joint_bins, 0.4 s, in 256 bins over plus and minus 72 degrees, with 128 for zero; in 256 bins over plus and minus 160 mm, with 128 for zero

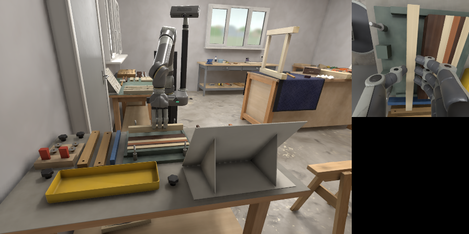R joints -7 26 -14 98 -9 63 -34, 627 -36 938, 5 0 -100, 99 12 5, 16, tips 0 -20 175, 30 19 178, 0 20 177, -30 20 177. Torso joints 683. Base. Camera 1546 -4 1353, -93 6 -37, 5 100 3

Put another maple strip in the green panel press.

125 131 127 131 127 120 134 2 128 128 128 128 128 128 128 128 128 128 128 128 128 128 128 128
